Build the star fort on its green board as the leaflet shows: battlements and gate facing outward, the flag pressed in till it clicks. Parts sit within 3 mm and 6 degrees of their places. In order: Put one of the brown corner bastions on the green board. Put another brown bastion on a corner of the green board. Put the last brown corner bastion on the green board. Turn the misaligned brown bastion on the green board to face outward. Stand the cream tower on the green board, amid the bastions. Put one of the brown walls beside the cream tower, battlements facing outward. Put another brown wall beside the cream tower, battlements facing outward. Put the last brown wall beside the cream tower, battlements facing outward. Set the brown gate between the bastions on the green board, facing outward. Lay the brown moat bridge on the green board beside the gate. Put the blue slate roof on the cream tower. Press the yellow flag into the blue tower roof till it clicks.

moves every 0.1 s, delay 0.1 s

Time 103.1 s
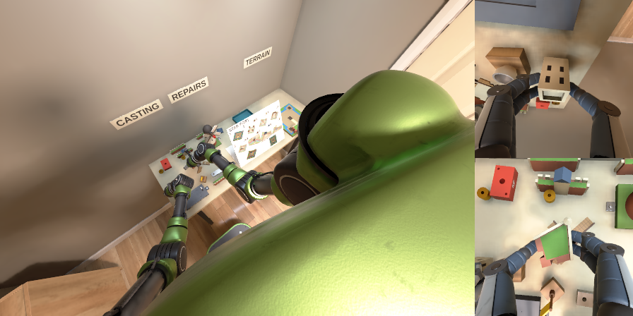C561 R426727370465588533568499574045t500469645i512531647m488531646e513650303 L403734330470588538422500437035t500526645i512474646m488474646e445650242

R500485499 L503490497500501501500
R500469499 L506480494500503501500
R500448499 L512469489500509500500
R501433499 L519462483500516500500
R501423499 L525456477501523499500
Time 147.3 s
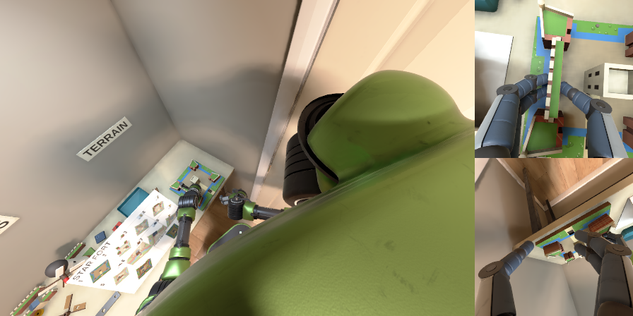C560 R487723317454582534420478445063t500459646i512540647m488540647e578645270 L426737325456587522550503587013t500516645i512485646m488485646e448656217

L500506499
hold
hold
hold
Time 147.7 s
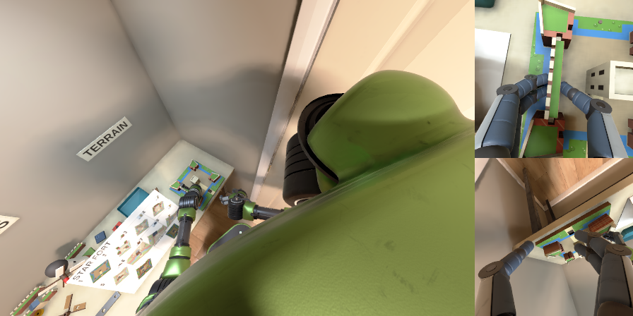C560 R487723317454582534420478445063t500459646i512540647m488540647e578645270 L426738325456587522550503587013t500516645i512485646m488485646e448656218

Lt500495499i500506498m500505499
Lt500499500i500501500m500501500
Lt500501500i500499500m500499500
Lt500502500i500497500m500498500
L500501499t500503500i500496500m500496500
Lt500503500m500496500
Lm500496500
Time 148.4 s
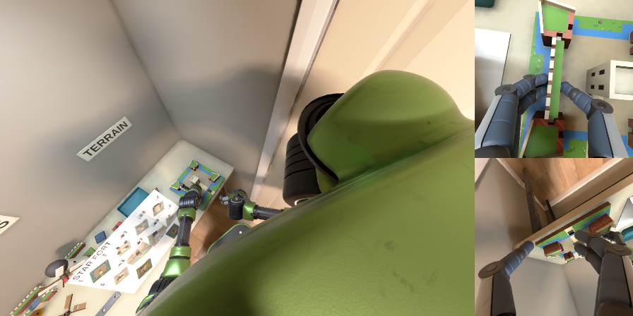C560 R487723317454582534420478445063t500459646i512540647m488540647e578645270 L426738325456587522550503587019t500519645i512482646m488484646e448656218

Lm500495501
Lm500495501
hold
R500496499t500506500i500494500m500494500 L500496499m500495501
R500483499t500512500i500488500m500488500 L500484499
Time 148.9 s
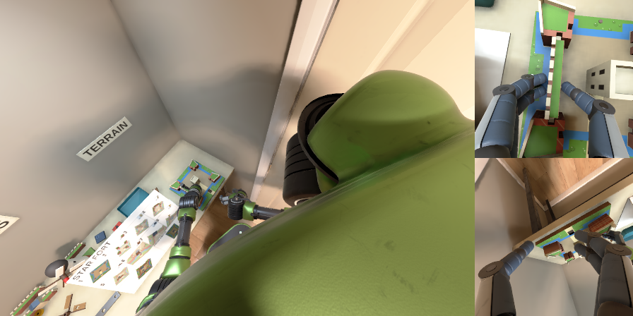C560 R487723317454582534420478445063t500459646i512540647m488540647e578645270 L426739325456587522550503587023t500520645i512481647m488481646e448656218

R500470499t500512500i500488500m500488500 L499468498501501501500
R500459499t500502500i500499500m500499500 L498450496503503502500t500501500i500499500m500501500
R501459499t500506499i500495499m500495499 L497437492506505504500t500503500i500497500m500500499
R501471499t500504500i500496500m500496500 L495430487510508506500m500500499
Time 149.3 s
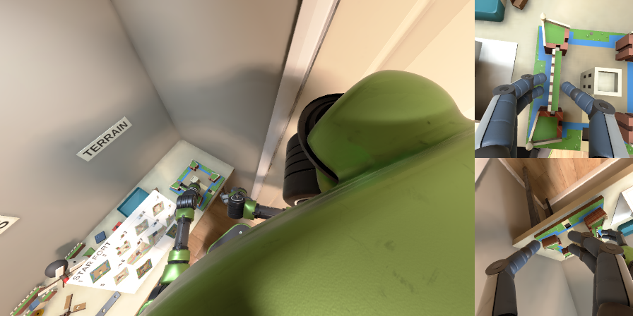C560 R487713317454582534420478445045t500469646i512531647m488531647e580644269 L426728324455586524552503586025t500521645i512480647m488478647e448656213

Rt500507499i500494499m500494499 L494428484513511508500m500499500
R500495499t500500501i500499500m500499500 L492428481516514509500
Rt500499500i500499500m500499500 L491428480518515510500
Rt500499500 L489429477519515509500
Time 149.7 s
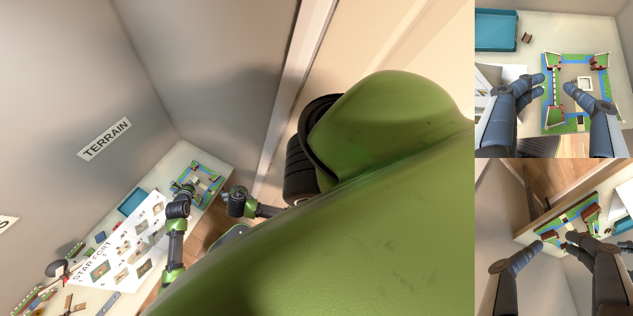C560 R487708317454582534420478445035t500474645i512526646m488526646e581643269 L424704320453577542562495578029t500523645i512478647m488477646e450655199

L487431475519515509500
L485432472518514507500
L485435471517513506500
L487442474515511505500
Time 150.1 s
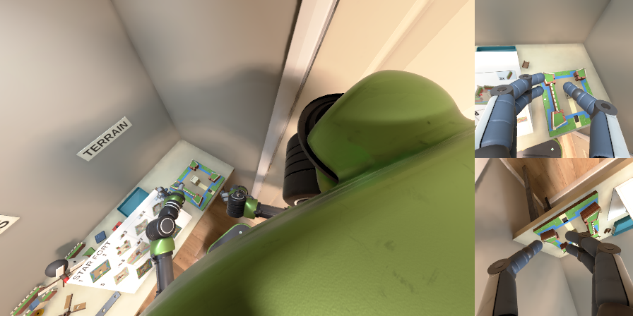C560 R487708317454582534420478445035t500473645i512526646m488526646e581643269 L419679311457561567576486563029t500523645i512478647m488477646e459650181

L489454479512508504500
L493472487
hold
hold
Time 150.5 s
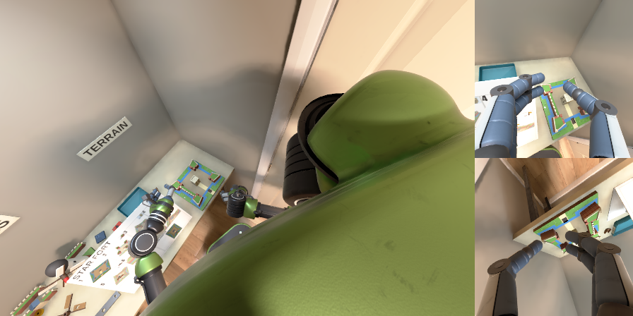C560 R487708317454582534420478445035t500473645i512526646m488526646e581643270 L417667306460552575581482556029t500523645i512478647m488477646e466648179

hold
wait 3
R499500500 L500501500
hold
hold
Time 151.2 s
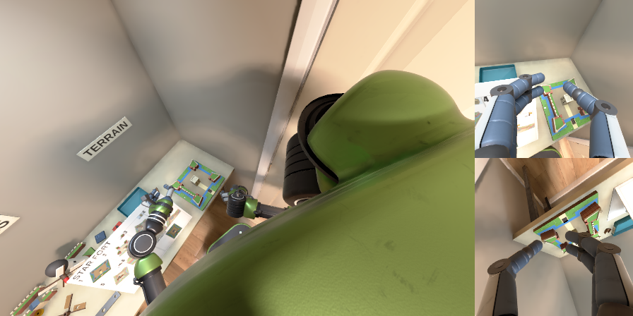C560 R487708317454582534420478445035t500473645i512526646m488526646e581643269 L417667305460552575581482556029t500523645i512478647m488477646e466648178

hold
hold
B500502501
B499507502
R500500499 B499515505
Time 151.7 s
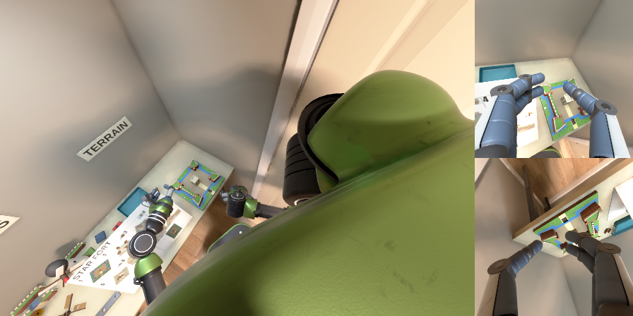C560 R487708317454582534420478445035t500473645i512526646m488526646e580643269 L417667305460552575581482556029t500523645i512478647m488477646e466648178

B498522507
B498529510
B497536511
B497542513
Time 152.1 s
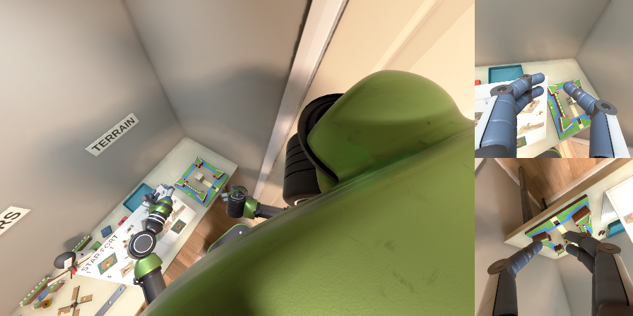C560 R486708316454582534420478445035t500473645i512526646m488526646e578643268 L416667305460552575581482556029t500523645i512478647m488477646e464648176

B496547515
B496551518
B495556519
B495560520
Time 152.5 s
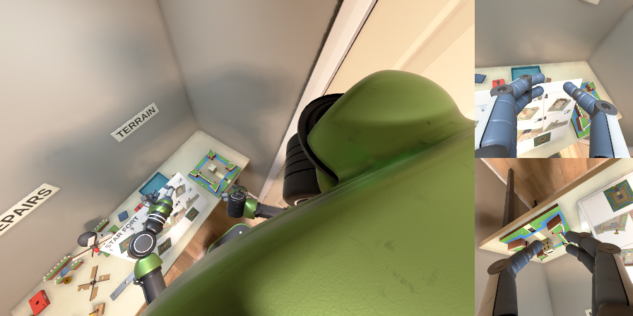C560 R487708317454582534420478445035t500473645i512526646m488526646e580643269 L416667305460552575581482556029t500523645i512478647m488477646e466648178

B494564521
B494567522
B494569523
B494570523
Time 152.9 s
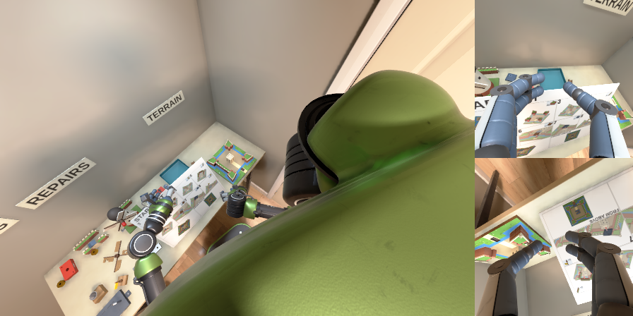C560 R487708317454582534420478445035t500473645i512526646m488526646e577643267 L416667305460552575581482556029t500523645i512478647m488477646e464648175

B494571524
B494571524
B494570523
B493568522
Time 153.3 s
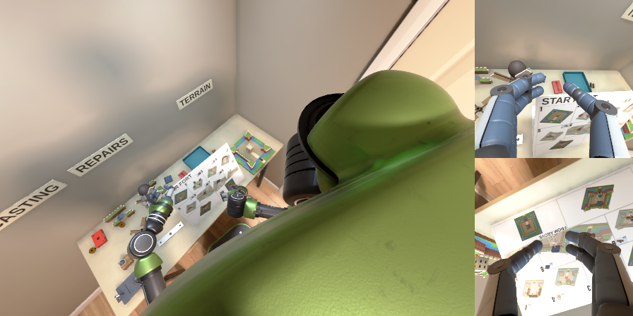C560 R487708317454582534420478445035t500473645i512526646m488526646e578643267 L417667306460552575581482556029t500523645i512478647m488477646e464648176

B494566522
B494563521
B495560520
B495556519
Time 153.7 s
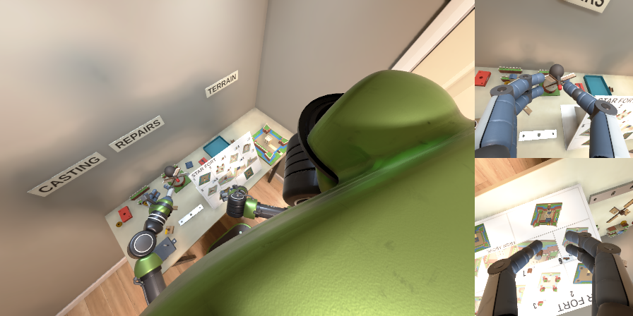C560 R487708317454582534420478445035t500473645i512526646m488526646e579643268 L417667306460552576581482556029t500523645i512478647m488477646e465648176

B496551517
B496546515
B497540513
B497534511
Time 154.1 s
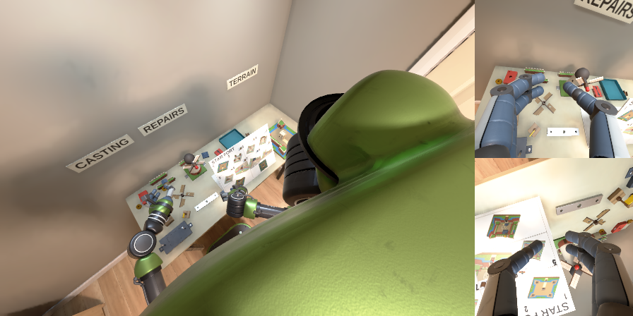C560 R487708317455582534420478445035t500473645i512526646m488526646e580643269 L417667306460552576581482556029t500523645i512478647m488477646e466648178

B498527509
B499521507
B499514505
hold
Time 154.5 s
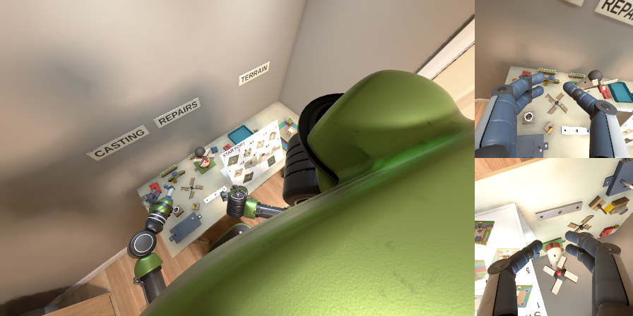C560 R487708317455582534420479445035t500473645i512526646m488526646e582643270 L417667306460552576581482556029t500523645i512478647m488477646e467648179

hold
hold
hold
hold
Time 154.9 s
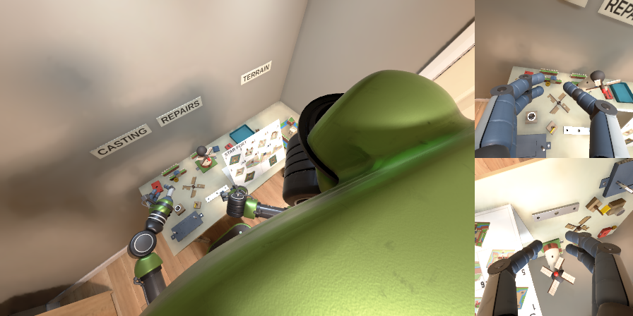C560 R487708317454582534420478445035t500473645i512526646m488526646e580643269 L417667306460552575581482556029t500523645i512478647m488477646e466648178

hold
hold
R499503499e500503500 L499503499e500503500
R500510500e500510500 L500510500e500510500
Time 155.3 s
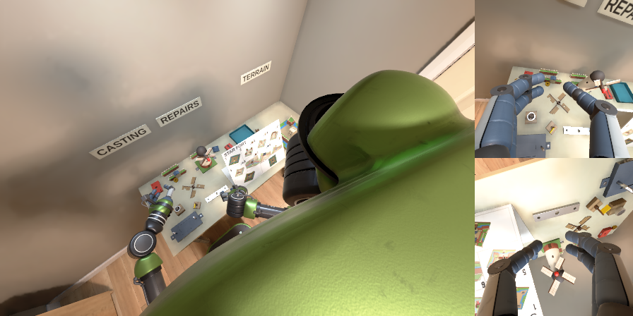C560 R487708317454582534420478445035t500473645i512526646m488526646e581643270 L417667306460552575581482556029t500523645i512478647m488477646e467648179

R501520500e500518500 L501520500e500518500
R501528500e500524500 L501528500e500524500
R500531500e499527500 L500531500e500527500
R500530500e499528500 L500530500e500527500
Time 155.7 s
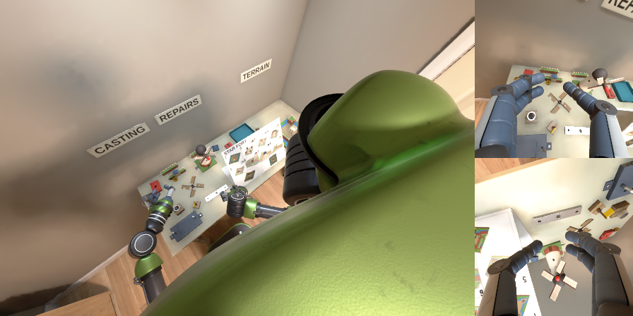C560 R487709317454582534420478445035t500473645i512526646m488526646e581643269 L417668306460552575581482556029t500523645i512478647m488477646e466648178

R499526500e500527500 L499527499e500527500
R500520499e501526500 L500520499e500527500
hold
hold
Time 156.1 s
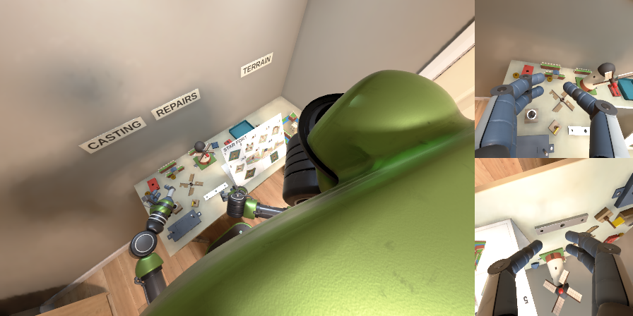C560 R487709317454582534420478445035t500473645i512526646m488526646e581643270 L417668306460552575581482556029t500523645i512478647m488477646e467648178

L500500500
R500500500
hold
hold
R490491505500494499500
